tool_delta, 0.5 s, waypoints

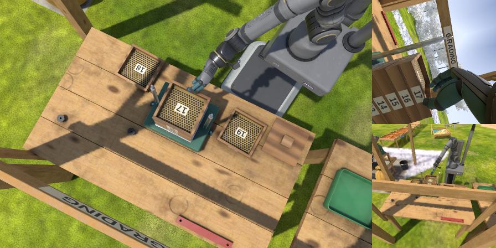R 38 1023 291, -62 77 -18, -34 -46 -82, 25, tips 12 20 105, 18 58 105, 4 58 106. Base. Camera 1276, 1 99 15, 100 -1 0

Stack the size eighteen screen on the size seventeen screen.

R500500500500500500501t500500500i500500500m500500500 B470430499
